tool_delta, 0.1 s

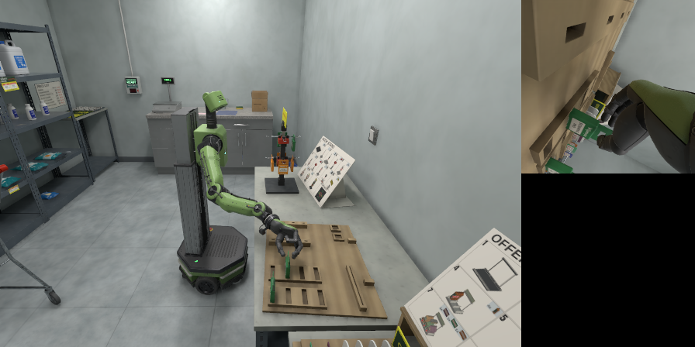R 107 645 727, -6 17 -98, 100 1 -6, 22, tips 15 28 124, 24 66 125, 7 65 126, -10 40 66. Base. Camera 1579, 0 42 91, 100 -1 0

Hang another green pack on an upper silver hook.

R500500500500500500496t500503500i500496500m500495499r500500500 B500500500
